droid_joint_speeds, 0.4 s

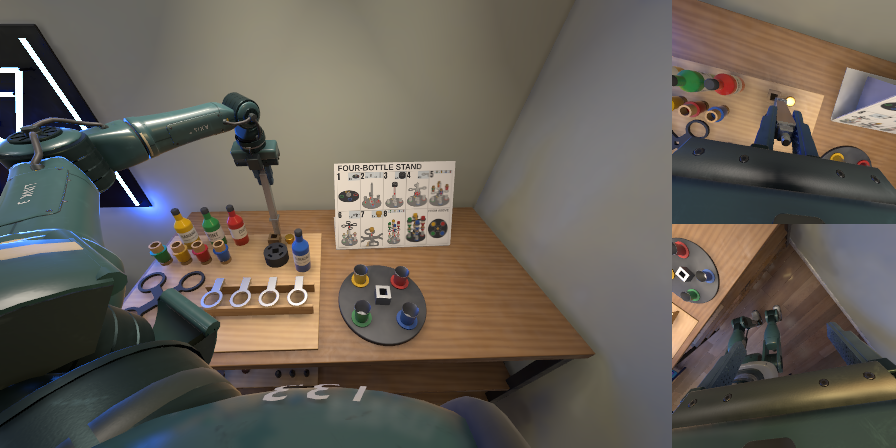R joints -6 125 38 117 -45 96 -136, 310 -278 460, 0 0 -100, 0 -100 0, 110. L joints 104 71 -102 80 -96 80 -138, 512 520 268, 23 13 -96, 54 -84 1, 20. Torso joints 439. Base. Head 30 40. Camera 103 43 596, 66 38 -64, 50 -87 0

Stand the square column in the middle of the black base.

[0.01, 0.01, 0.01, -0.01, 0.01, 0.01, 0.00, 0.00, 0.13, -0.42, -0.08, 0.23, 0.09, 0.10, 0.56, 0.87, -0.006, 0.000, 0.000, 0.000, 0.00, 0.00]
